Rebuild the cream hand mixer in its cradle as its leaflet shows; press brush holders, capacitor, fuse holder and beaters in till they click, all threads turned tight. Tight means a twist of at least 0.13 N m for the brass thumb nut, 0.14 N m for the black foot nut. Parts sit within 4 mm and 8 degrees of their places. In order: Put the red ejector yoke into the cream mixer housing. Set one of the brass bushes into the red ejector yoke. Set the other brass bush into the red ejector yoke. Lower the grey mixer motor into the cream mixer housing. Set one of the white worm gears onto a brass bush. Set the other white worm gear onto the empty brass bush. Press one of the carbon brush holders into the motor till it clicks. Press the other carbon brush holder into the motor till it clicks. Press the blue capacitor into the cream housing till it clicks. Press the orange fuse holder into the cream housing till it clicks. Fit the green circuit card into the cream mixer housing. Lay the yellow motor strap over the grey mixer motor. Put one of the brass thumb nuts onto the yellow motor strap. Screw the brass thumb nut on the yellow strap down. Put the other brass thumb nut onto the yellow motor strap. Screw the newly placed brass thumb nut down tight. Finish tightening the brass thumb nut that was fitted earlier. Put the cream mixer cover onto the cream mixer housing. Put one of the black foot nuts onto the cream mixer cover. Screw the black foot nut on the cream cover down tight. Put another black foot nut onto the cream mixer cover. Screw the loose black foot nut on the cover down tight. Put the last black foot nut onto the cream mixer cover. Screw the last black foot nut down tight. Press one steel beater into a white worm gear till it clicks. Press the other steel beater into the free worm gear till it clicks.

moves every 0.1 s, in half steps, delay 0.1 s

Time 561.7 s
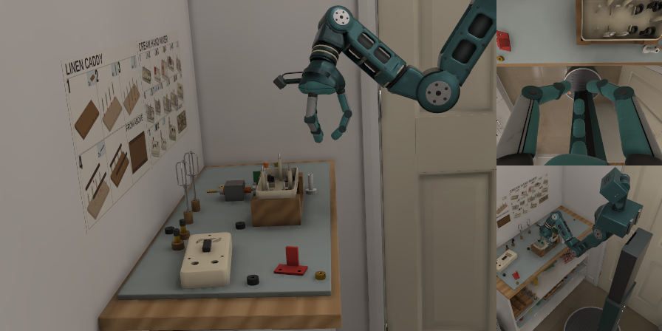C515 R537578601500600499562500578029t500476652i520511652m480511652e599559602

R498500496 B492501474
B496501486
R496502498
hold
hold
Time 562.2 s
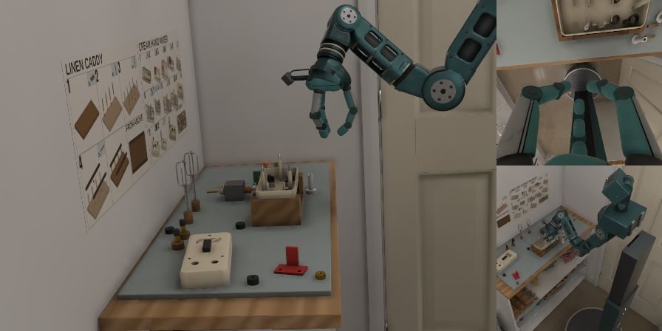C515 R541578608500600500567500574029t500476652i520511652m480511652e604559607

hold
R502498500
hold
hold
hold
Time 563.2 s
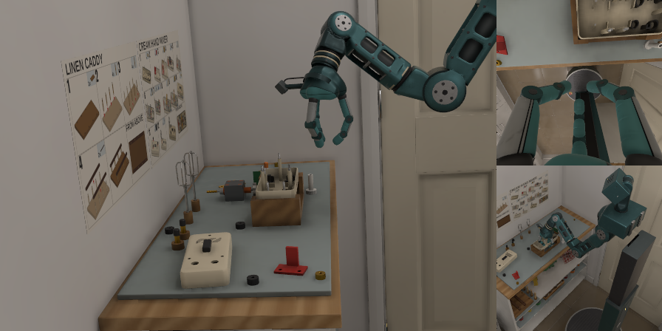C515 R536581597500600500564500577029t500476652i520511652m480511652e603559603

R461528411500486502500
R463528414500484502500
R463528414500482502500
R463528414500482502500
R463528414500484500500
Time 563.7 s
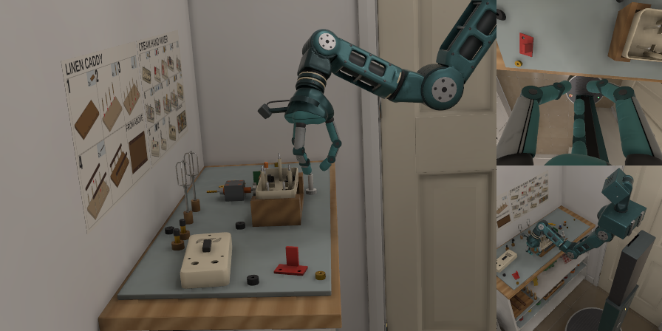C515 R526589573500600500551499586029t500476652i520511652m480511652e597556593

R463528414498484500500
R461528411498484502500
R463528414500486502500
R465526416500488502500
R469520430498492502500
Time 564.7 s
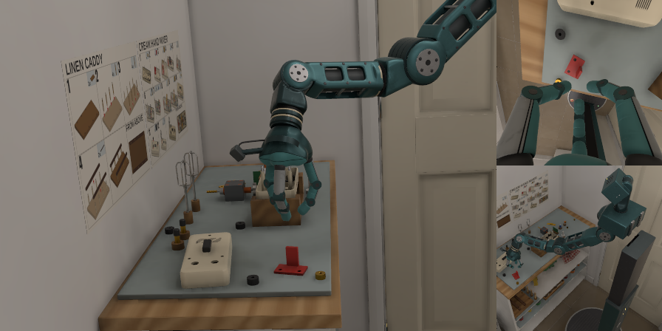C515 R512600540500600500536500593029t500476652i520511652m480511652e581539576

R500500500
hold
R500504500500498500500
R500518500e500518500
R500534500e500538500
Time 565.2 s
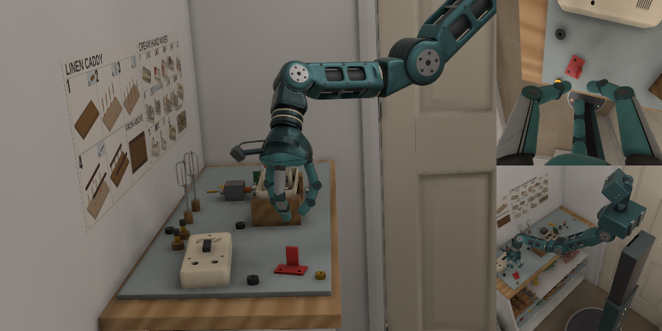C515 R512600540500600500535500594029t500476652i520511652m480511652e581539576

R500548500e500548500
R498550500e500546500
R500548500e500546500
R500536500e502544500
R500520500e502528500
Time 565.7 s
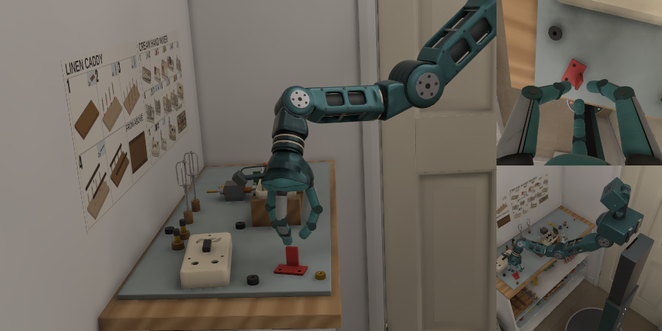C515 R512613540500600500535500594029t500476652i520511652m480511652e581551576

Re500508500
hold
hold
hold
R504516504t500503500i498499500m502499500
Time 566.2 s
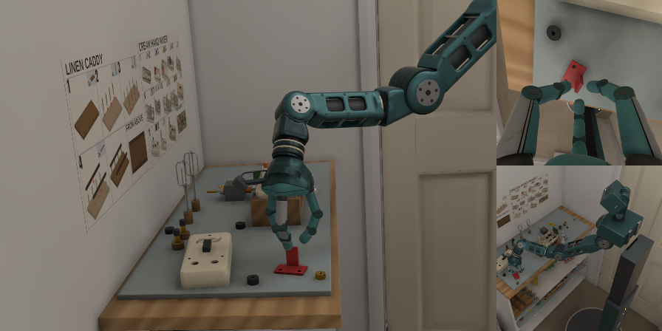C515 R512614540500600500535500594029t500476652i520511652m480511652e581554576

R503528506t500505500i496498500m504498500
R504524504t500505500
R500510502t500505500i496498500m504498500
R500506500t500505500i496498500m504498500
Rt500505500i496498500m504498500
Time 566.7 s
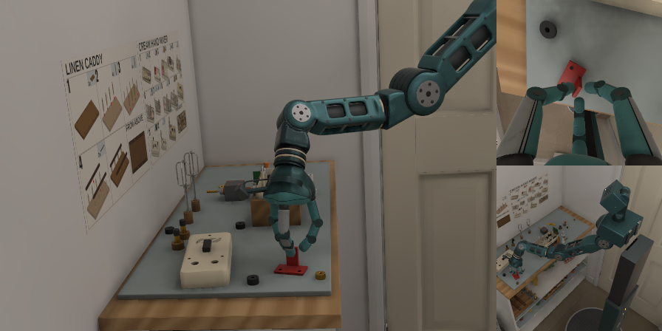C515 R513619541500600500535500594019t500483652i516509652m484509652e582555576

Rt500505500i496498500m504498500
Rt500505500i496498500m504498500
Rt500500499i496497500m501500500
Rt500505498i494497497m506496497
Rt500513493i485491490m516491490
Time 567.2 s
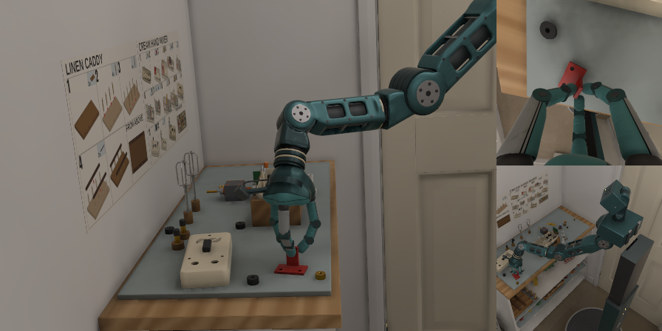C515 R512619541500600500535500594011t500486653i512507653m487507653e582554576

Rt500521488i478487483m524486482
Rt500522487i479488484m524486482
Rt500523486i482489487m519489486
Rt500520488i487491490m514491490
R500498500t500517491i492494494m509493494
R500492500i492493494m509493494
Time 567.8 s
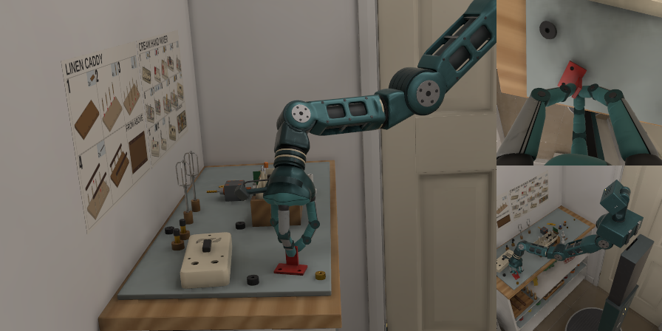C515 R512619541500600500535500594003t500486653i506504649m493504649e582554576

R500484502500498500500t500518490i492493494m508492494
R501480506504484504500t500519490i492493494m508492494
R503478510507468509500i492492494m508492494
R504476517511454513500i493492494m508491494
R503472525512446517500t500519489i493492494m507491494
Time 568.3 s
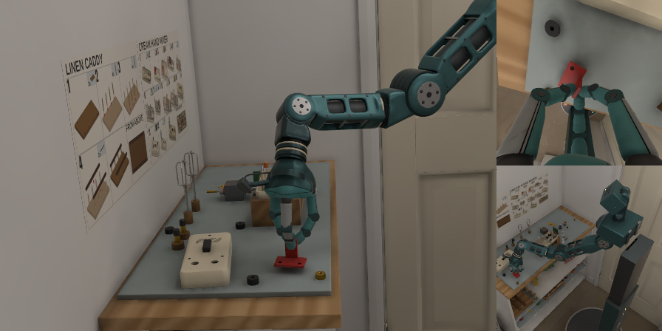C515 R513615542497600502524499597003t500486653i506504649m493504650e582555576

R503474526514442520500i493491494m507490494
R503476528514440520500t500521488i491490493m509489493
R501478528516442522500t500523486i489488491m512487490
R501482528518444522500t500525485i487486489m514486489
R499482530520444524500t500524485i487486489m513486488
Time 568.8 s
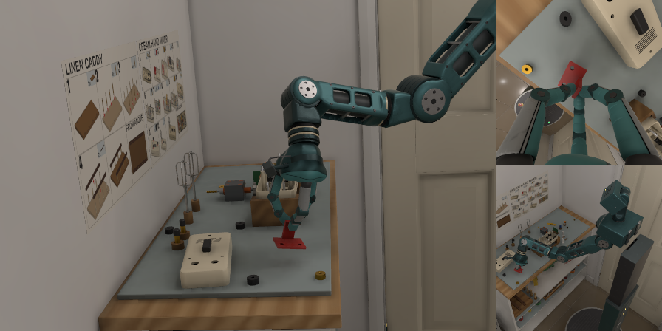C515 R513608549474596507473486595003t500486653i506504649m493504650e586560579

R497484530520444524500i487486489m513485488
R497484530521446524500t500522487i491488492m510487491
R495484530523446527500t500520489i494489494m507488494
R495486528523446527500t500519490i496490496m505489495
R497486528525448527500i496490496m504489495
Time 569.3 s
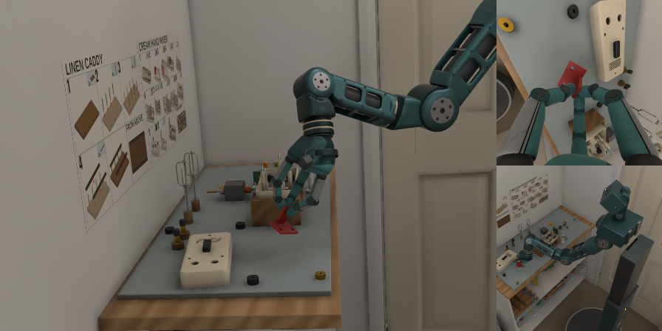C515 R511603557449586504437459566003t500486652i506504649m493504650e591565581

R497486528527448527500t500520489i496490496m504489495
R495486528527448525500t500522487i497490495m504489495
R495486528530448523500i497490496m504489495
R495486528532450522500t500521487i497489495m504489495
R497486530536450518500t500520488i497489496m503489495
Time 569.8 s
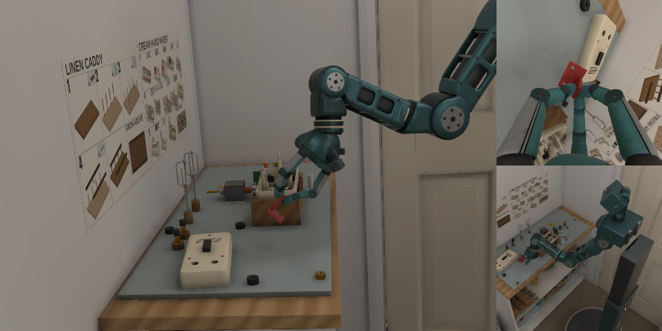C515 R509599565430571493429432518003t500486652i507504650m493504650e597570584

R497486532539450514500t500521488i496488495m505488494
R496486534539450510500t500523487i494487494m507486493
R496486534540450506500t500525485i492486492m509485491
R496490534540450498500t500525484i491485491m510484490
R496490536543452495500i491485491m510484490
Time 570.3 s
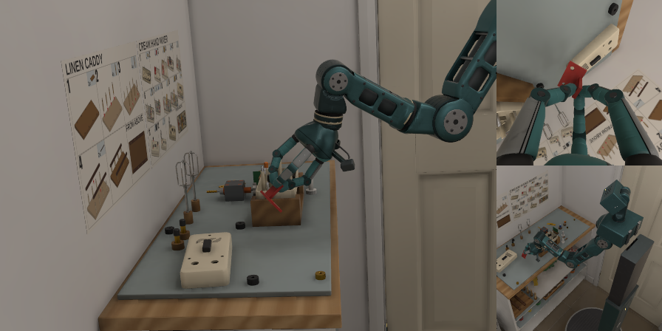C515 R508595573427566482443427461003t500486652i507504650m493504650e599572587

R496492538543454489500i491485492m510484491
R496492538542454482500i492485492m509484491
R495492542541456476500t500526484i492485492m509484491
R495492546537460470500i492485492m509484491
R496492552536464462500i493485492m508484491
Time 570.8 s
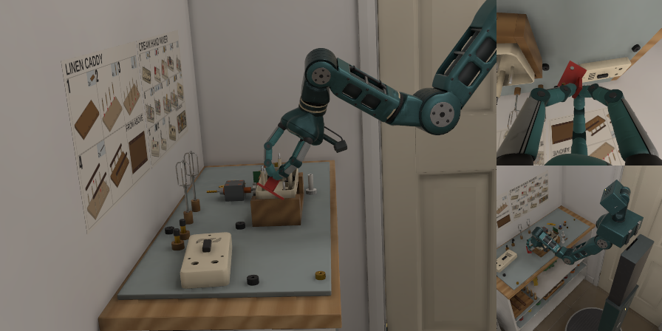C515 R508593584445582482463457417003t500486652i507504650m493504650e592567587

R496494558533468455500t500526483i493485492m508484491
R495498566527470451500i493484492m508484491
R494502570522474450500i493484492m508484491
R498506556514482459500i493484492m508484491
R500510536509488473500i493484492m508484491
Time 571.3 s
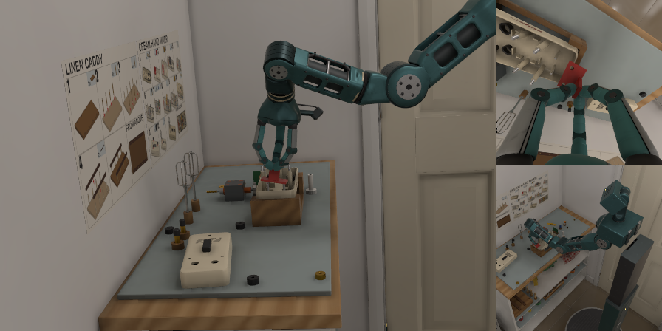C515 R507593600487599496482494402003t500486652i507504650m493504650e576550590

R502508516505494487500i493484492m508484491
Rt500520488i497489495m503488495
Rt500519489i498489496m503489496
Ri498489496m503489496
R498500500t500520488i498489496m503489495
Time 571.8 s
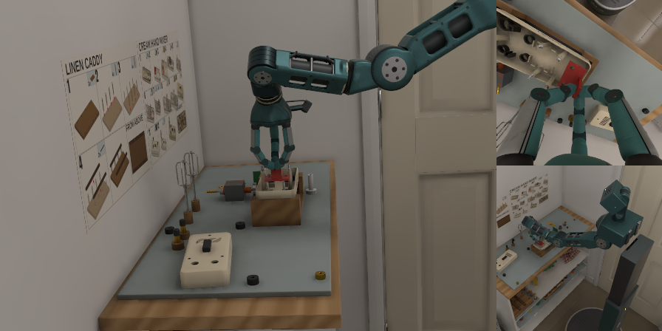C515 R508594605500600500487500401003t500486652i507504650m493504650e571543591

R496502504500500502500t500521488i498489496m503489496
R494502503i498489496m503489496
R496502502500500502500t500520488i498489496m503489496
Ri498489496m503489495
R500500500i498489496m503489495
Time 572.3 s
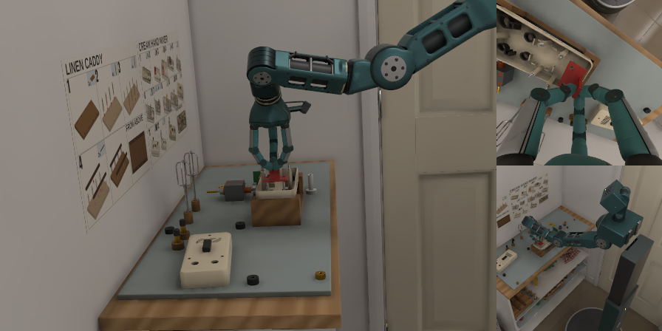C515 R507595606499600500487500401003t500486652i507504650m493504650e571543591

Ri498489496m503489496
Ri498489496m503489496
R500502500i498489496m503489496
R500506500502500500500i498489496m503489496
R500508500i498489496m503489496
R500510500i498489496m503489496
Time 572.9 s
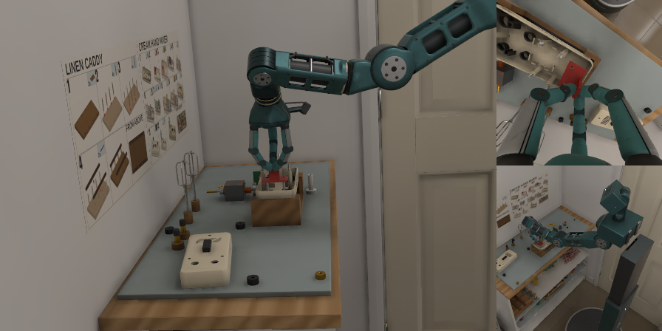C515 R507595606499600501487500401003t500486652i507504649m493504650e571543591

R500510500i498489496m503489496
R500512500i498489496m503489496
R500516500i498489496m503489496
R500522500i498489496m503489496
R500526500i498489496m503489496
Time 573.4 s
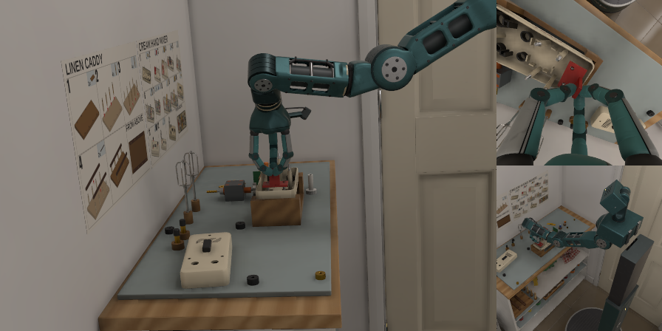C515 R507599606499600501487501401003t500486652i507504649m493504650e571543591

R500528500i498489496m503489496
R500528500i498489497m503489496
R500524500i498489497m503489496
R500514500i498489496m503489496
Rt500521488i497489496m503489496
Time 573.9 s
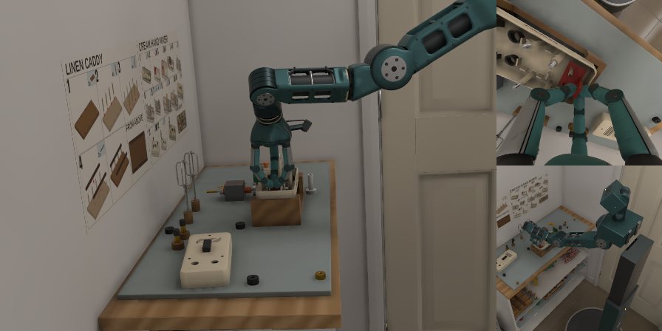C515 R507606606499600501487501401003t500486652i507504650m493504650e571543591

Ri497489496m503489496
Rt500520488i497489496m503489496
Rt500515492i498492497m503492497
R500500502t500505498i499497499m501497499
R500502502t500499500i501500500m499500500
Rt500499500i501501500m499501500
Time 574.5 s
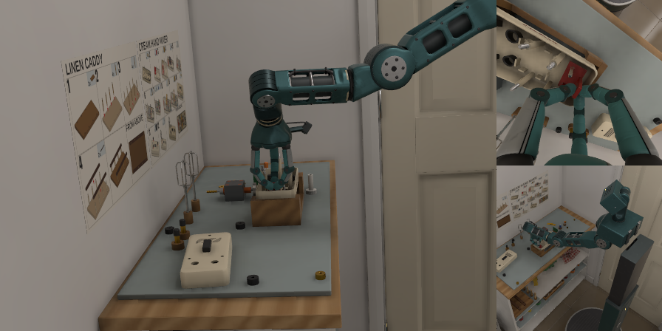C515 R507607606499600501487501401004t500485653i507504650m493504650e571543591

R500498500t500499499i502501500m498501500
R500496500t500499499i503502500m497501500
R500494500t500495500i507504501m494504501
R500488500t500492500i511506502m490506502
R500478500t500493500m491505502
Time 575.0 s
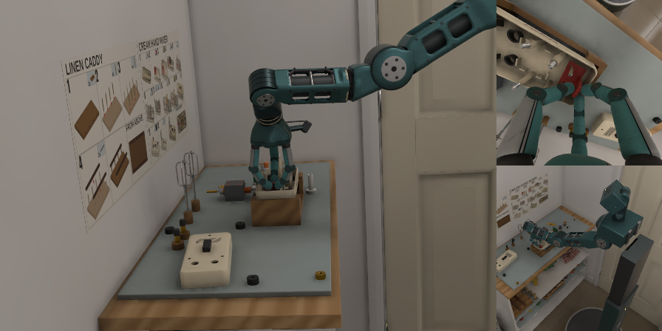C515 R507606606499600501487501401014t500481652i512507650m488507650e571543591

R500462500t500497500m493504502
R500450500i503502501
R500444500
R500446500
R500466500
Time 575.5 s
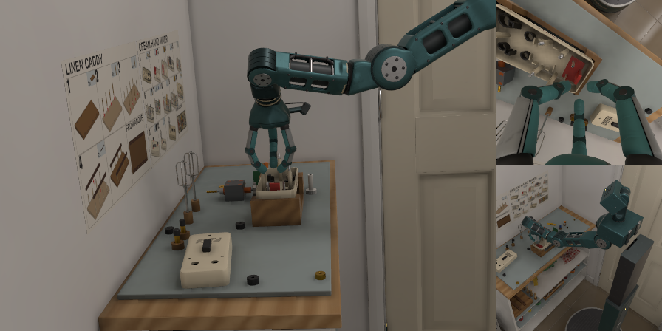C515 R507594606499600501487501401030t500476652i520511652m480512652e571543591

R500488500500500498500
hold
hold
B501500500
B508500500
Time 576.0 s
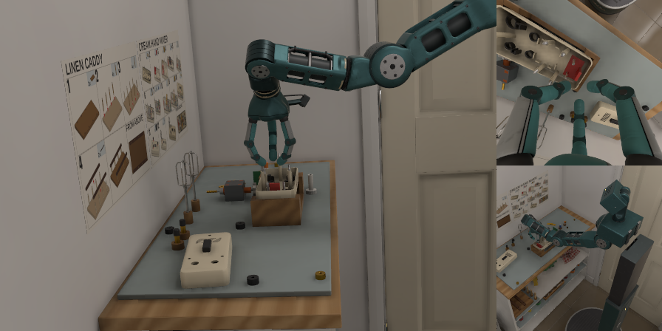C515 R507591606499600501487501401030t500476652i520511652m480512652e570542591

B521500500
B536500500
B548500500
B556500500
B559500500
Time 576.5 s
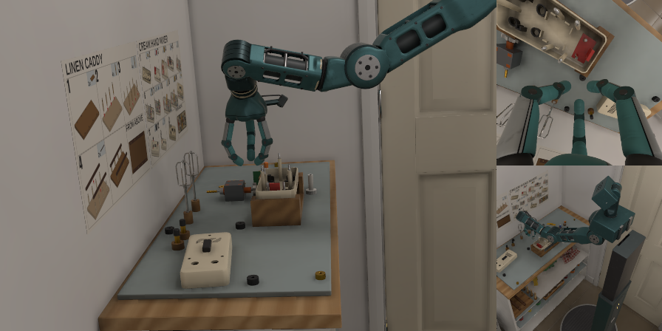C515 R490591608499600501487501401030t500476652i520512652m480512652e556542593

B557500501
B550500501
B541500500
B527500500
B513500500
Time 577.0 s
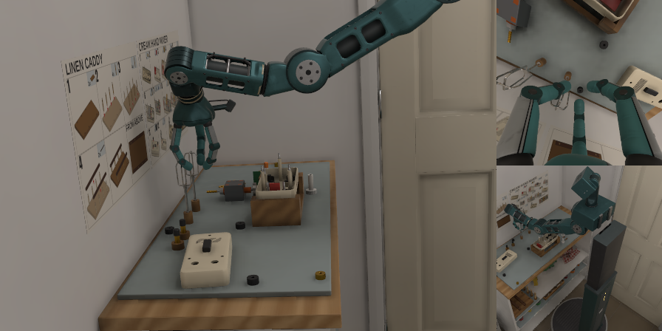C515 R463591611500600501487501401030t500476652i520512652m480512652e528542596

hold
hold
hold
hold
hold
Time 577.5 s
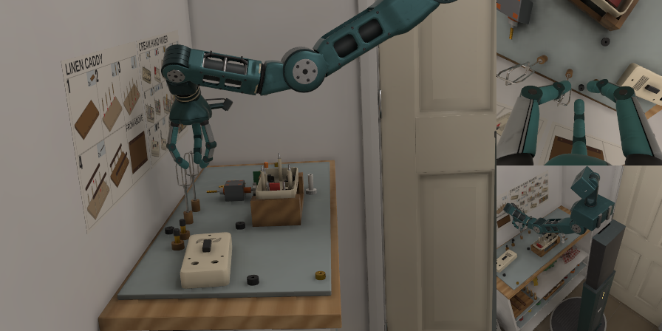C515 R462590611499600501487501401030t500476652i520512652m480512652e525542596

hold
hold
hold
R504486500
R502476502
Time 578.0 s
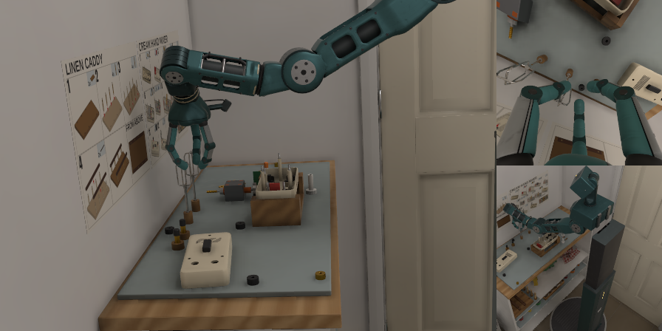C515 R462591611499600501487501401030t500476652i520512652m480512652e525542596

R507474513
R515478528500498500500
R532486554498494500500
R548492576498490500500
R555496588498488500500
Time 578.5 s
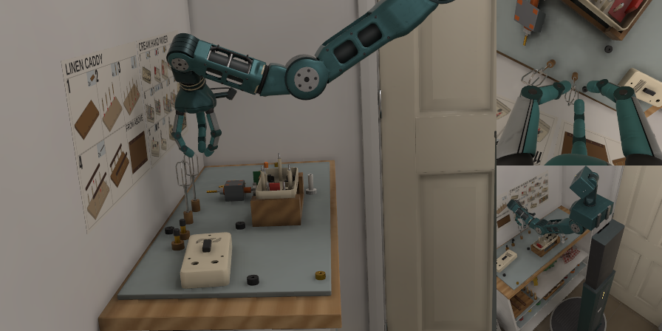C515 R467585620499600500490500400030t500476652i520512652m480512652e528546600

R555498590498488500500
R555500590498486500500
R555502588498486498500
R553506588500484498500
R553512588500484500500
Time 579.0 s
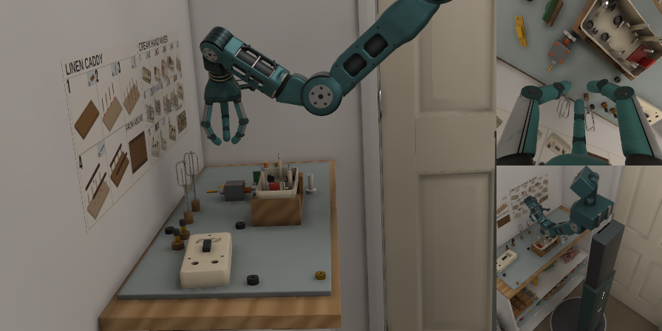C515 R481585644499600498503498400030t500476652i520512652m480512652e538558613

R553522586498484502500
R551532584498482502500
R550542580498482500500
R548550578498484500500
R546556575498484502500
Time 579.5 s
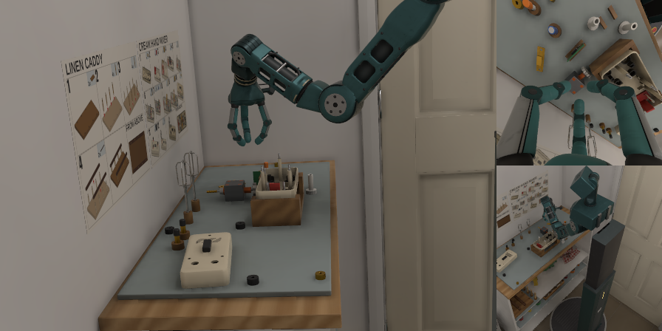C515 R495593667499600496519496402030t500476652i520512652m480512652e550565624

R544558575498484502500
R544556573500484502500
R546556575500486502500
R546558573500488500500
R544556573500488502500
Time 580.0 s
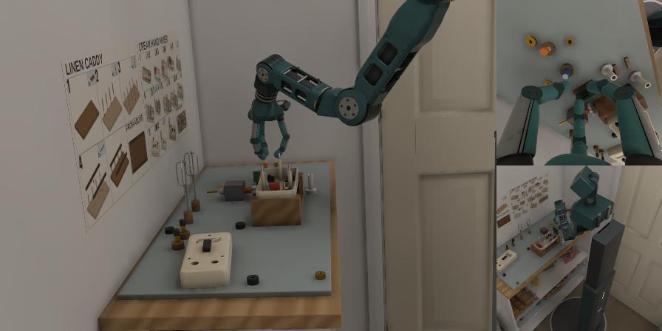C515 R507609687499600494533494406030t500476652i520512652m480512652e561569632

R539554565500490502500
R534548554500492502500
R521538532
R507524513
R500512502
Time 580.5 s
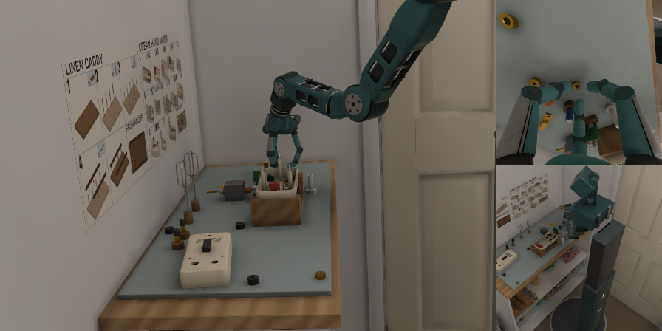C515 R516621701499600493540494408030t500476652i520512652m480512652e566568639

hold
hold
hold
R496514500t500503500i498499500m502499500
R494526499t500505500i496498500m504497500
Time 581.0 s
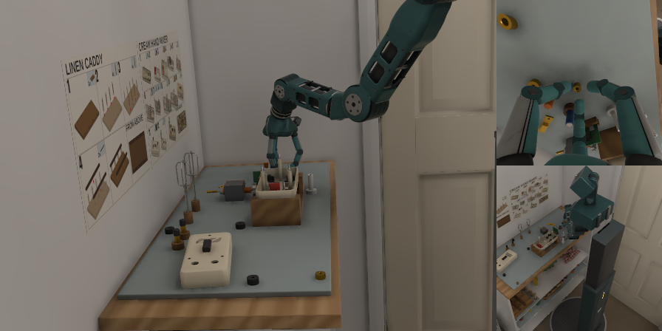C515 R515622701499600493539494408030t500476652i520512652m480512652e567569639

R494520499t500505500
R498510500t500505500i496498500m505497500
Rt500505500i496498500m505497500
Rt500505500i496498500
Rt500505500i496498500m505497500
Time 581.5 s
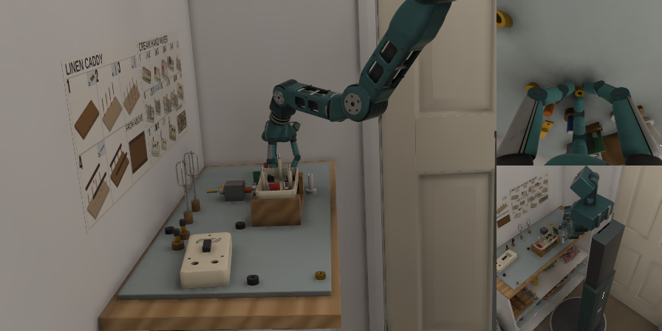C515 R515626701498600493539495408017t500483653i515509652m486508653e566568639

R500502498t500505500i496498500m505497500
Rt500506500i496498500m503498500
R500502498t500503499i497498499m503498498
R500496498t500505497i493496496m508496495
R500488496t500508495i489494493m512493493
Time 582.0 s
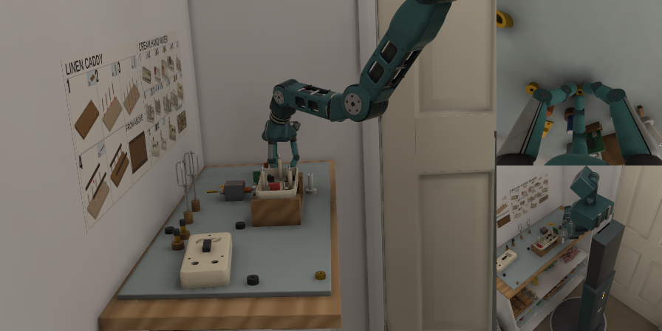C515 R515626701499600493539495408011t500486654i513507653m488507653e566568639

R498478496t500509495i489493493m512493493
R499472490
R495462469500496498500m511494494
R494450445500492498500
R492440427500488500500
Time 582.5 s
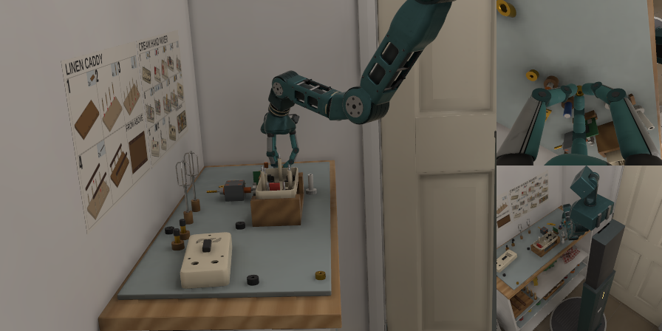C515 R514618696499600493541494409009t500487652i512507652m489506652e566570637

R489438418500486500500
R489438414500484500500
R489438414500482500500
R489438414500482500500
R487440414500482500500
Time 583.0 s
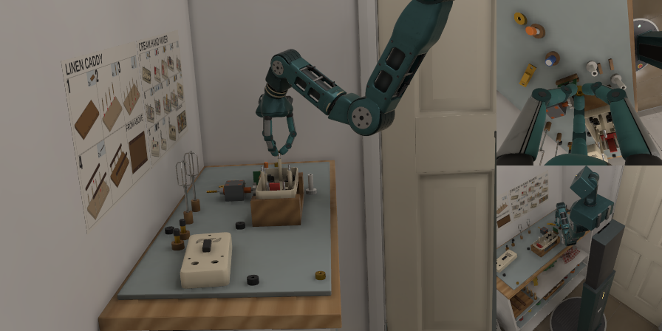C515 R512602674499600495554496416009t500487652i512507652m489506652e567574627

R488446410500480498500
R486454406498480498500
R487468400498480500500
R487480398500480500500
R487490396500480500500
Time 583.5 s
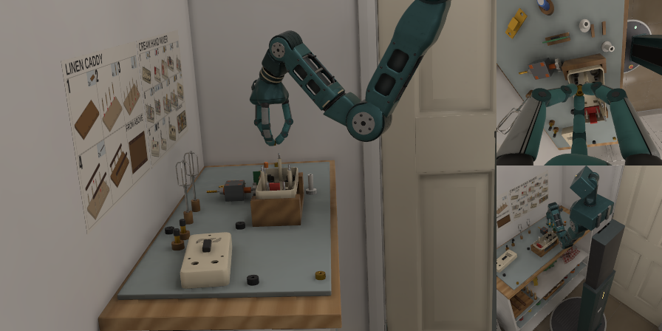C515 R509590649500600496568497427009t500487652i512507652m489506652e565576618

R485496396500482500500
R485500396500484500500
R487504398500486498500
R489514412498490498500
R491524433498492500500
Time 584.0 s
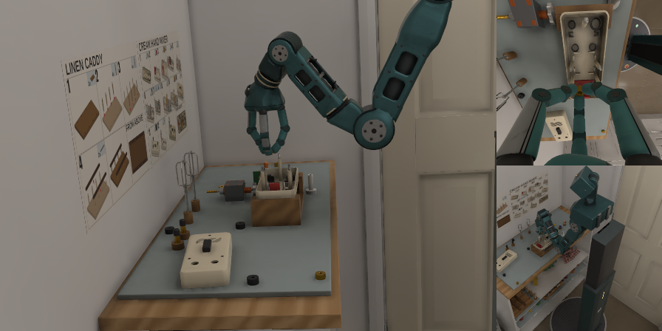C515 R505590621501600498578498438009t500487652i512507652m489506652e565578606

R494532459
R498538482
R499544494
R500544498m511495494
R500528500
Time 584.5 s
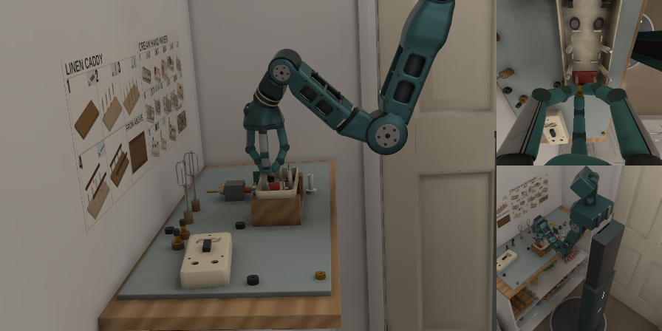C515 R504600613501600497580497440009t500487652i512507652m489506652e570580602

Rm511495494
Rm511495494
Rm511495494
Rm511495494
R496498500500498500500m511495494
R492496499500498498500m511495494
R492498501m511496494
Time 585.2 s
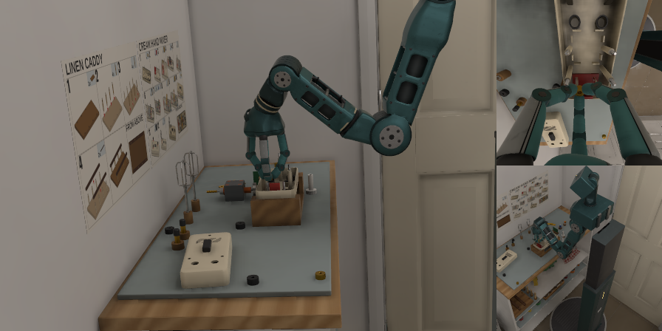C515 R504602613501600497580497440009t500487652i512507652m489506652e572581602

Rm511496494
R500500500m511496494
Rm511496494
R502500500502500500500m511496494
R500504500m511496494
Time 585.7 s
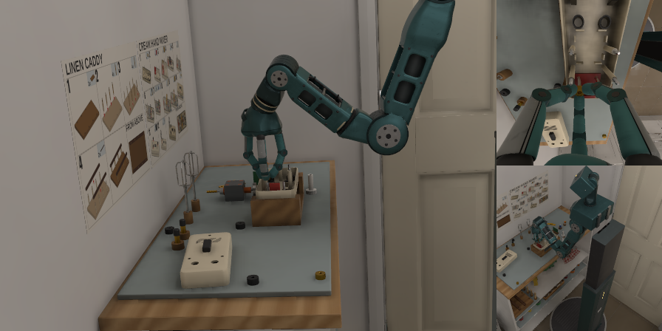C515 R503601613502600497580496440009t500487652i512507652m489506652e570580602

R500506498502502500500m511496494
R500508500m511496494
R500508500m511496495
R500510500i488493493m511496495
R500512500m511496495
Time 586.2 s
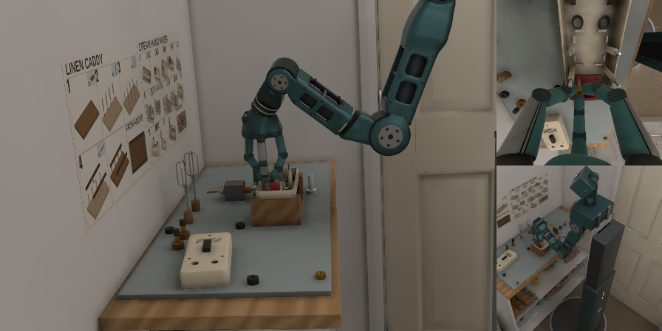C515 R503603613502600498580497440009t500487652i512507652m489506652e571581601

Rm511496494
Rm511496494
Rm511496494
Rm511496494
Rt500506497i491495495m508497496
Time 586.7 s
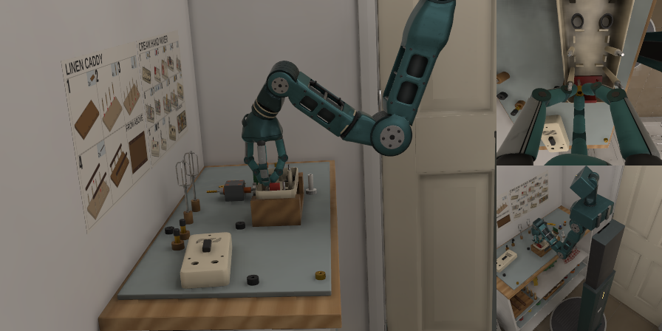C515 R503605613502600498580497440009t500487652i512507652m489506652e572581601

R500502500t500502499i497498499m503499499
Rt500499500i501500500m499500500
R500498500t500499500i501501500m499501500
R500492500t500498500i502501500m498501500
R500484500t500498500
R500478500t500494500i505503500m495503500
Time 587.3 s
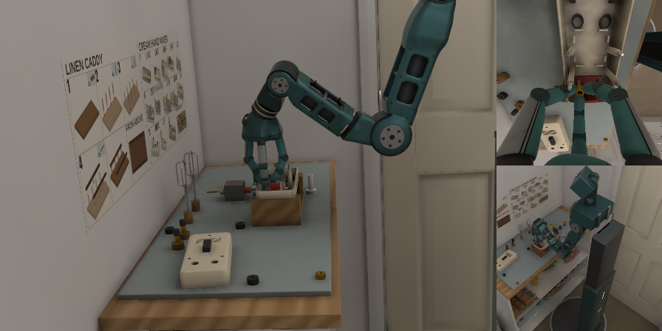C515 R503604613502600498580497440013t500485653i514508653m488507653e572581601

R500462500t500492500i507504500m492504500
R500446500i506503500
R501444506
R502452516500500498500
R503460545500504498500t500499500
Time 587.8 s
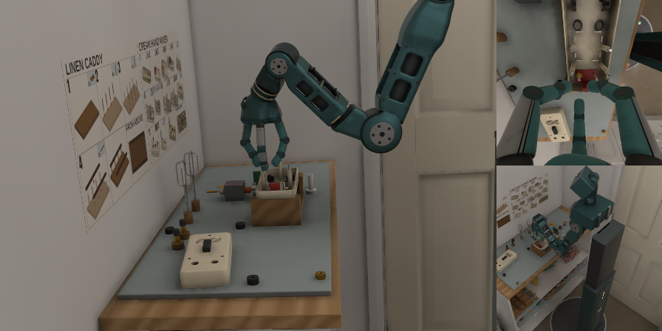C515 R503593614502600498580498440030t500477653i520512653m480511653e566578602

R506466575500506500500
R508480597502508502500
R510492608502510502500
R510498610500512502500
R510500610502514502500
